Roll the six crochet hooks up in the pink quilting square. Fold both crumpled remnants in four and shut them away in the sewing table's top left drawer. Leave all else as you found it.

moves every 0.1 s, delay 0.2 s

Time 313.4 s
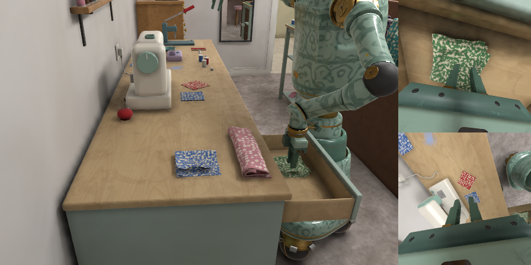C527 R516547662474596500595526484020e573519716 L583667505500600499508499400025e619568461

L501509500
L501506500
hold
hold
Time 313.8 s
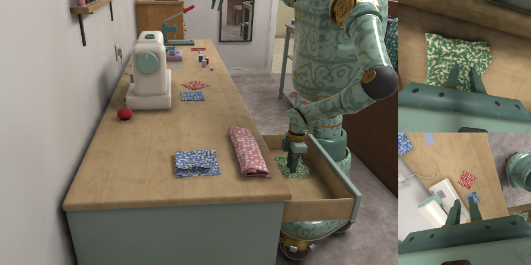C527 R516547662474596500595526484020e573519716 L583671505500600499508499400026e619571463

hold
L499502500501501500500
L497502499501503500500
L496502497501505500500
L495502497501505500500
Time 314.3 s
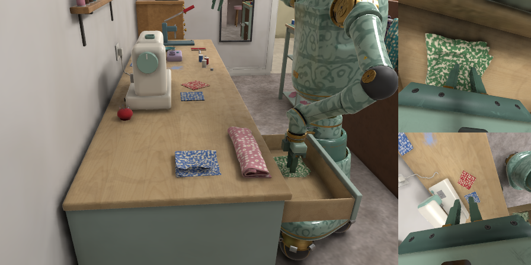C527 R516547662474596500595526484020e573519716 L583671505500600499507499400025e619571463

L495502497500505500500
L495502497500505500500
L496502497501505500500
L496502497501505500500
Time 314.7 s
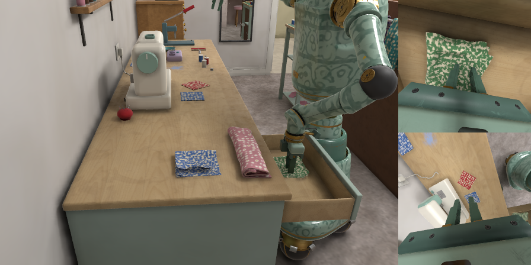C527 R516547662474596500595526484020e573519716 L581671504500600499499499400025e618571463

L497502498
hold
hold
L500493499
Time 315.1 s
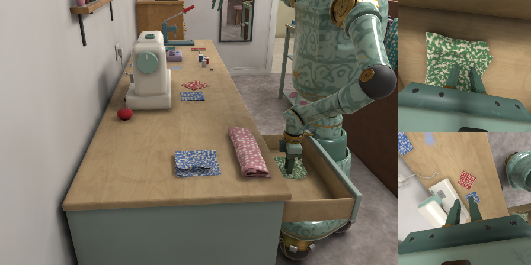C527 R516547662474596500595526484020e573519716 L580671503501600500494500400025e618570463

L500483499
L499476499
L499472498500500501500
L498464494500499501500
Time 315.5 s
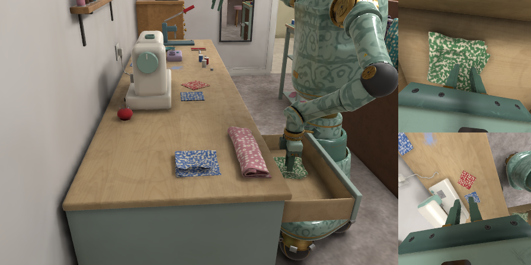C527 R516547662474597500595526484020e573519716 L580667503500600500494500400025e618568461

L498455491500498501500
L497452489500498501500
L496451488500497501500
L494451488500497501500
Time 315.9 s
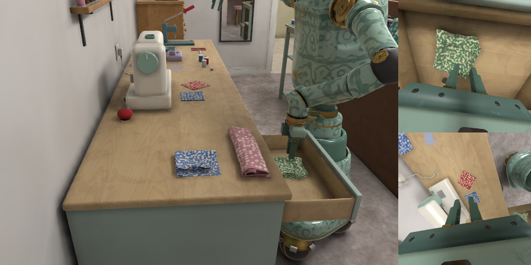C527 R516547662474596500595526484020e573519716 L579653500499600500496500400025e620558457

L490453487500498501500
L477462486500498501500
L465471485500498502500
L457479485500499502500
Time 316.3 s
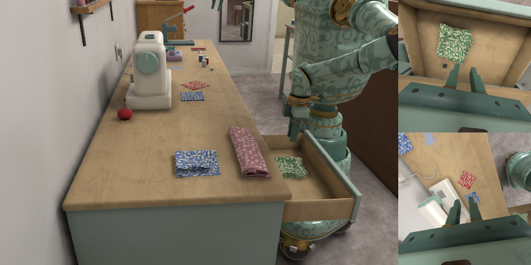C527 R516547662474596500595526484020e573519716 L575631495496600500500500400025e623542453

L454482485500499502500
L453483485500499502500
L453483485499499502500
L452487486499499502500e475517506
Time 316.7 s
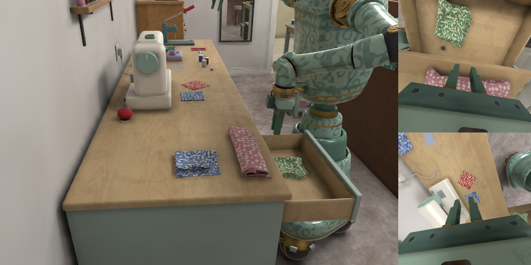C527 R516547662474596500595526484020e573519716 L558622489494600500502500400025e620543453

L452492487499499502500e469517509
L449497488
L450502489498499501500
L450504490
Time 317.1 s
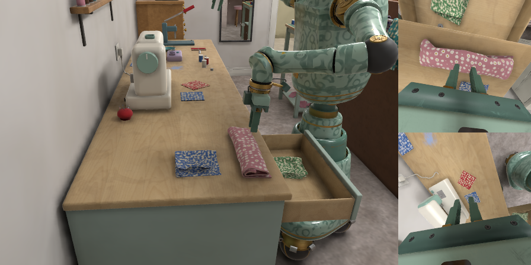C527 R516547662474596500595526484020e573519716 L540618484492600500503500400025e610550456

L450505490498499501500
L450506490498499501500
L451508490498499501500
L458512492498499501500
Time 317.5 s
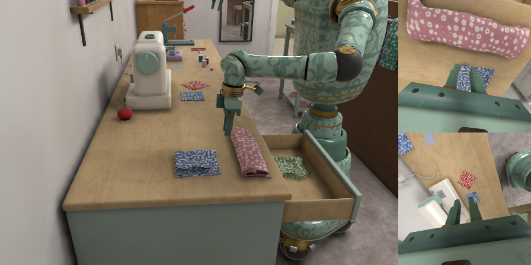C527 R516547662474596500595526484020e573519716 L519619479492600499504499400025e594558464

L466516493
L471520494
L475521495
L485514497
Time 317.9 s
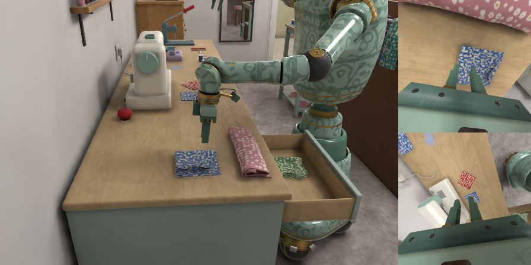C527 R516547662474596500595526484020e573519716 L500625476493600498505498400025e578562476

hold
hold
hold
hold
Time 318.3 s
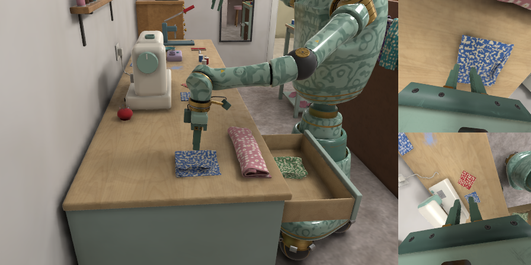C527 R516547662474596500595526484020e573519716 L495629475492600497505498400025e571563483

L500500500
L499503501500500500517
L498508502
L497511503500500499500
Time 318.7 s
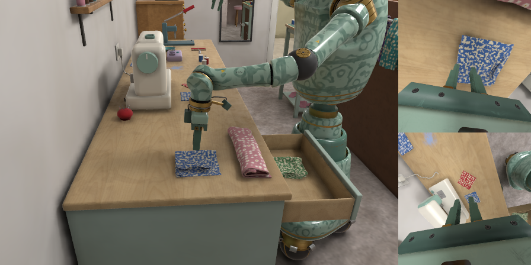C527 R516547662474597500595526484020e573519716 L495630475492600497505497400025e571564483

L498512502
L498511502
L500510500
L500509500
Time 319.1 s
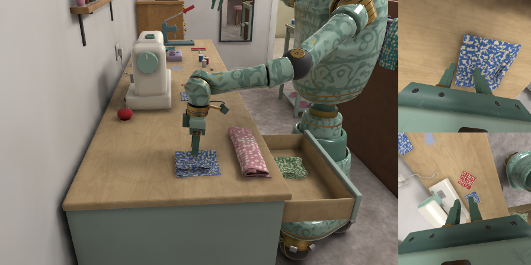C527 R516547662474597500595526484020e573519716 L494634476493600497505497400042e568565487

L500509500
L500507500
hold
hold
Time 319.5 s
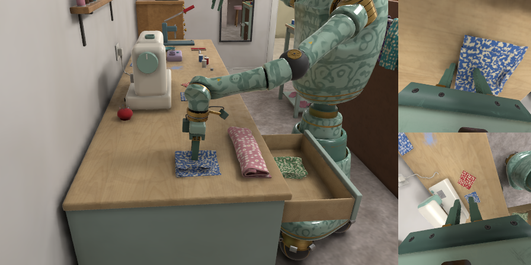C527 R516547662474596500595526484020e573519716 L494638476493600497505497400042e567566489

hold
L501502500500500500494
hold
L500502500500500500494
hold
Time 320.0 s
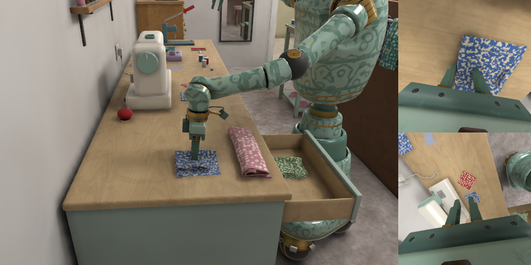C527 R516547662474596500595526484020e573519716 L494638476493600496505497400037e567566490

L500502500501500500494
hold
L501502501501500500494
hold
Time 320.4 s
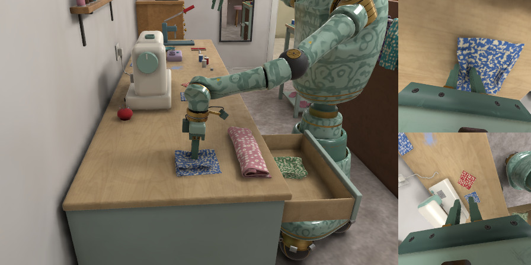C527 R516547662474596500595526484020e573519716 L494638475493600496505496400025e566566490

L501502500500500500494
hold
L501502500500500500495
hold
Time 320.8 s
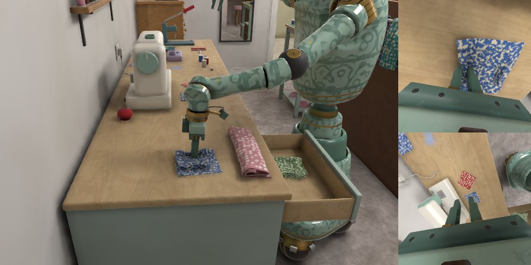C527 R516547662474596500595526484020e573519716 L494638476493600496505497400014e567566490

L501502499500499500497
hold
L501502499500500500497
hold
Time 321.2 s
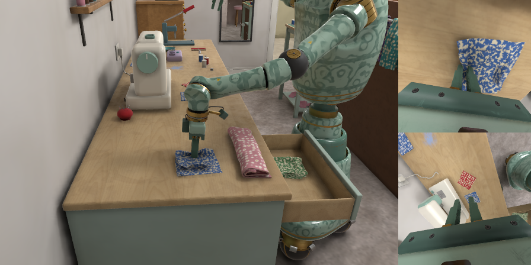C527 R516547662474596500595526484020e573519716 L494638476493600496505497400010e567566490

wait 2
L501502498
hold
L501502498
L501502498
hold
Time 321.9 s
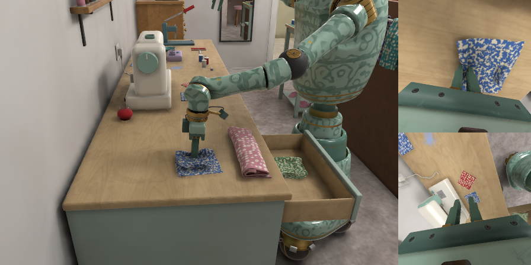C527 R516547662474596500595526484020e573519716 L494638475493600496506497400010e567566490

L501502498
hold
hold
hold
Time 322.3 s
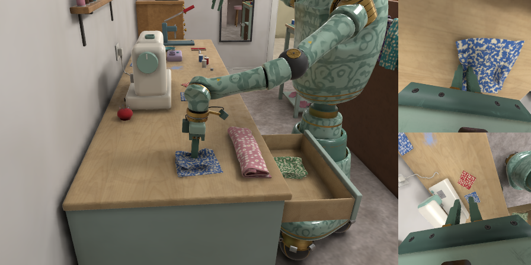C527 R516547662474596500595526484020e573519716 L494638475493600496506497400010e566565490

hold
hold
hold
L501502499500500500495
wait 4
L501497498
L502491498
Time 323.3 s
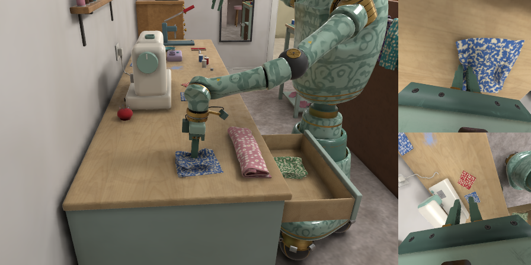C527 R516547662474596500595526484020e573519716 L494638475493600496505497400009e566565490

L502487498501500500500
L502486499
L501486499
L500487500
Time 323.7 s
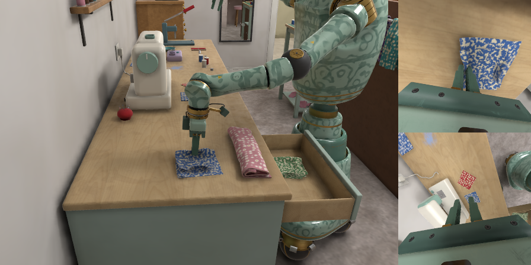C527 R516547662474597500595526484020e573519716 L494635474493600497506497400007e568565488

L501491499
L501496500
hold
L500500501
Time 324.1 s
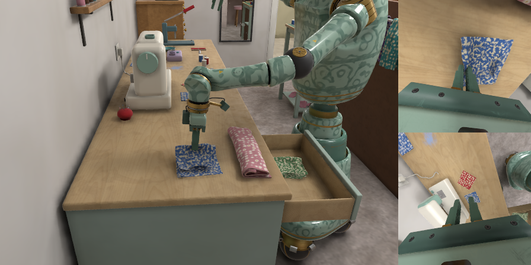C527 R516547662474596500595526484020e573519716 L494630474493600497506497400007e569563486

L500498500
L501490496501500500500
L503481492
L504476491501500500500
L504475490
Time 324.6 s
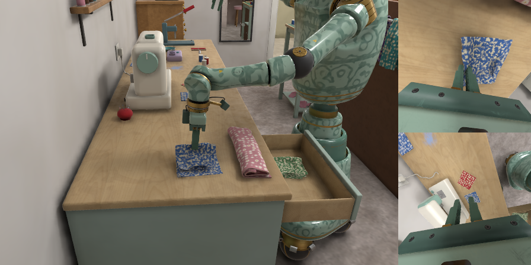C527 R516547662474597500595526484020e573519716 L494629474493600498505498400007e569563485

L505475491501500500500
L507475492
L509474492501500499500
L511473493500499498500
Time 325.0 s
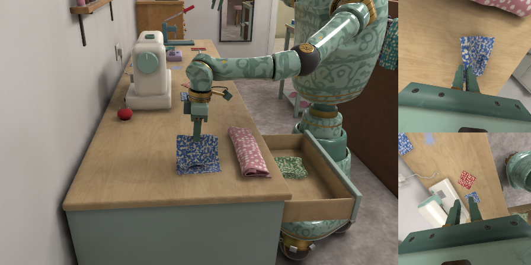C527 R516547662474597500595526484020e573519716 L496619470493600499506499400007e571559480

L513472494500499498500
L514472494500499498500
L514473494
L512475495500500498500
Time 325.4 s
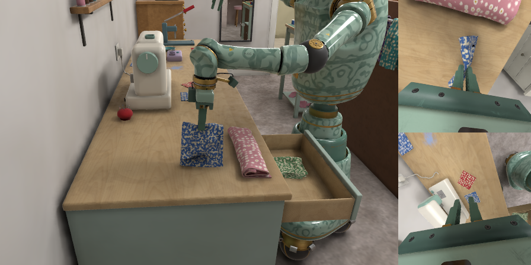C527 R516547662474597500595526484020e573519716 L500608467494600499506499400007e575556475

L508484497
L503494499
L501499500
hold
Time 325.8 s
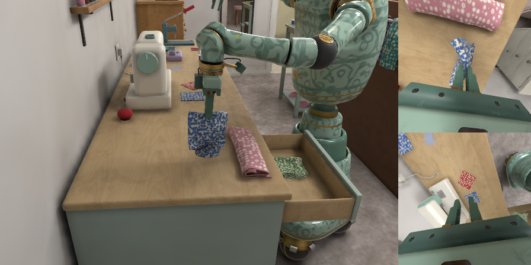C527 R516547662474596500595526484020e573519716 L505598465496600499507499400007e578552471

hold
hold
hold
hold
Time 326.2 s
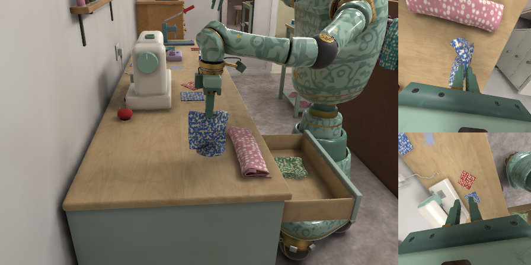C527 R516547662474597500595526484020e573519716 L505598465496600499507499400007e578552471

hold
hold
hold
hold
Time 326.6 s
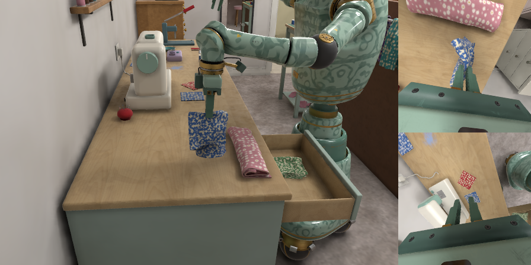C527 R516547662474597500595526484020e573519716 L505598465497600499507499400007e578552471

hold
hold
hold
hold
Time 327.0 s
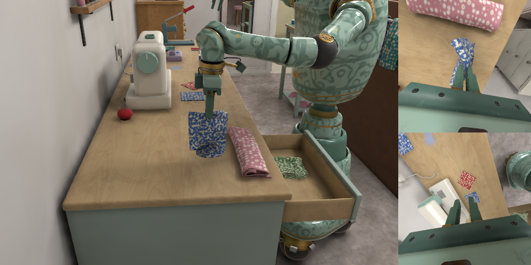C527 R516547662474597500595526484020e573519716 L505598465497600499507499400007e578552471

hold
hold
hold
hold
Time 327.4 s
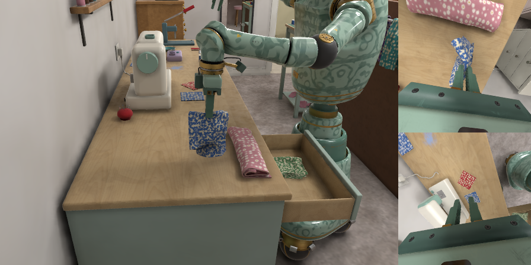C527 R516547662474597500595526484020e573519716 L505598465497600499507499400007e578552471

hold
hold
hold
hold
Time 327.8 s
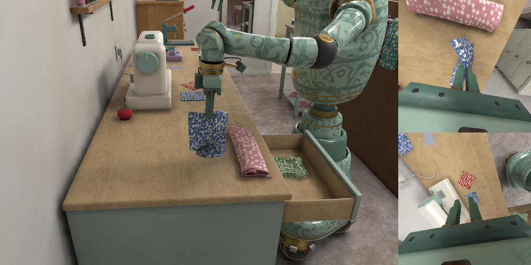C527 R516547662474597500595526484020e573519716 L505598465497600499507499400007e578552471

hold
hold
hold
hold
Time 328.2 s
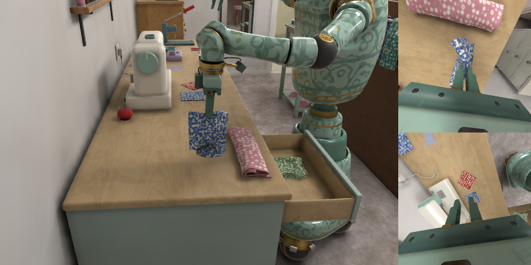C527 R516547662474597500595526484020e573519716 L505598465497600499507499400007e578552471

hold
hold
hold
hold
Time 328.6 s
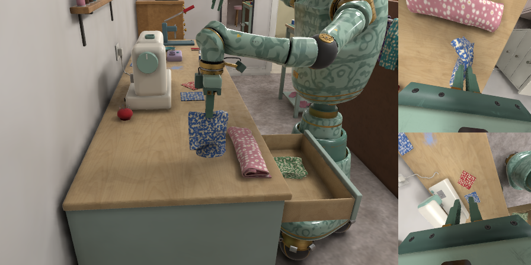C527 R516547662474597500595526484020e573519716 L505598465497600499507499400007e578552471

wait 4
L509490498
L519481496
L528479495
L535484494500500499500
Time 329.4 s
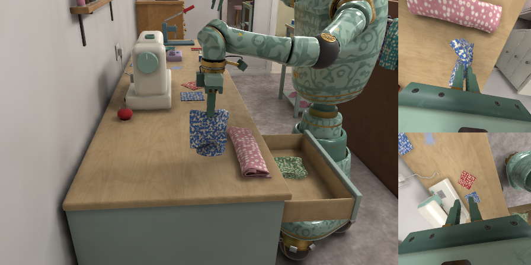C527 R515547662474597500595526484020e573519716 L506597465497600499507499400007e579551470

L541492493
L545498493
L547500493500499498500
L548500493
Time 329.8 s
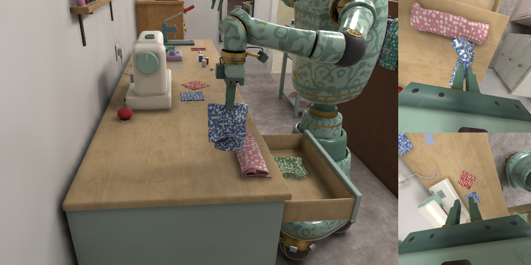C527 R516547662474597500595526484020e573519716 L521590462496600498507499400007e592547461

L548500493
L548500493500500498500
L548500493
L548500493
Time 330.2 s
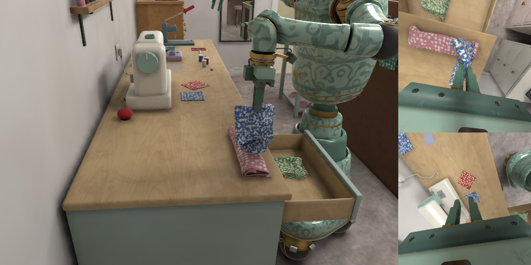C527 R516547662474597500595526484020e573519716 L540590459497600497508498400007e611541454

L548500493501500498500
L547501493500500498500e539468505
L546506492e539472508
L545511492e536476510
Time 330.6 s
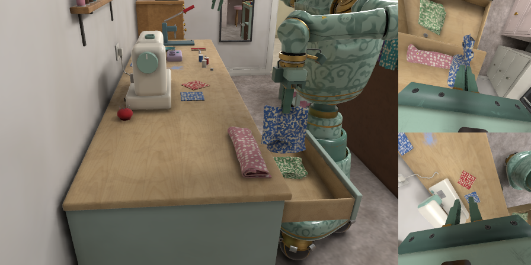C527 R516547662474597500595526484020e573519716 L559590456499600497508497400003e629528453

L541518492e529483509
L536524492
L530531493
L524535494
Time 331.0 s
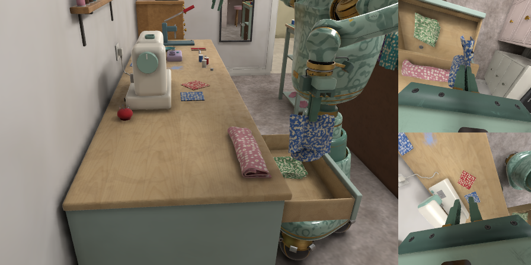C527 R516547662474596500595526484020e573519716 L577596453500600496508496400003e644518456

L514538496
L506539498
L501540499
L500541499
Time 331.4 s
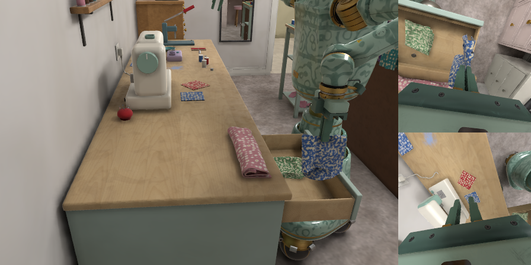C527 R516547662474596500595526484020e573519716 L585611450500600497508496400003e647517457

L500541499
L501537500
L501523500
L500508500
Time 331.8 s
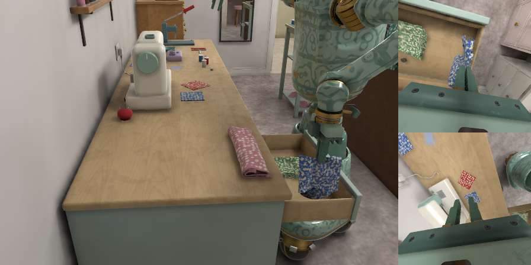C527 R516547662474596500595526484020e573519716 L585629450501600496507496400003e639524454

L500500500
hold
hold
hold
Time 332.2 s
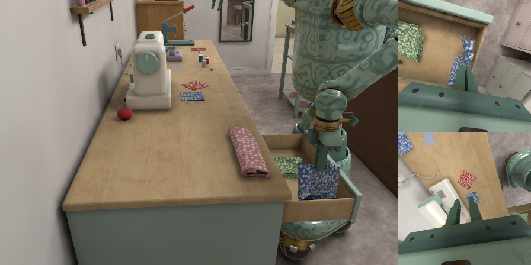C527 R516547662474596500595526484020e573519716 L586633450500600496507496400003e636527453

hold
hold
L500500500501500500500
hold
hold
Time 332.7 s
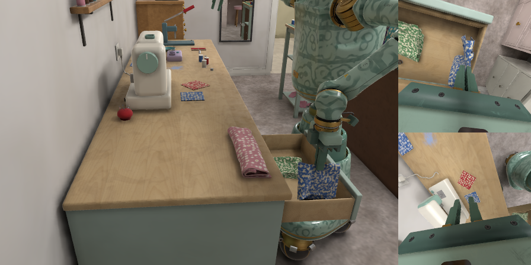C527 R516547662474596500595526484020e573519716 L586633450500600496507496400003e636527454

hold
L500505505
L500510509
L500513511
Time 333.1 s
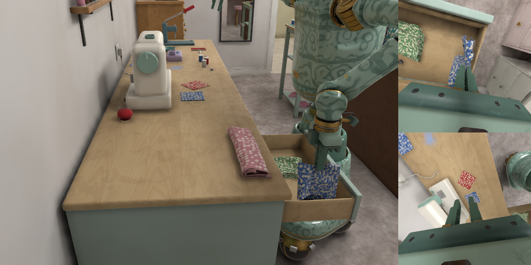C527 R516547662474596500595526484020e573519716 L585633450500600497507497400003e636527453

L500513511
L500512512
L499511513
L499510514
